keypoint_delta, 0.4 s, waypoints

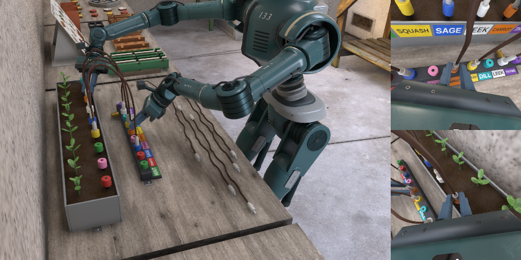R -384 611 1320, -11 70 -70, -99 1 16, 17. L -207 676 1190, -71 71 1, 2 1 100, 20. Base. Camera 744, 0 51 86, 100 0 0

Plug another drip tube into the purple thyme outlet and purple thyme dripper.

R501496506509500498492500501 L503498499500500496500500505 B500500500
